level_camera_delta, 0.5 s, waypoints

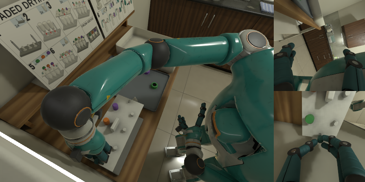R -107 427 64, -1 99 -15, 98 -1 -18, 9, tips 0 -13 145, 12 13 146, -12 12 146. L 292 585 281, 23 12 97, 40 -92 2, 126, tips 0 75 145, 12 -74 147, -12 -74 147. Base. Camera 630, 3 82 57, 100 -4 0

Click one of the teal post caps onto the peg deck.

R500514501500500501491t500504498i500495499m500498499 L500500500
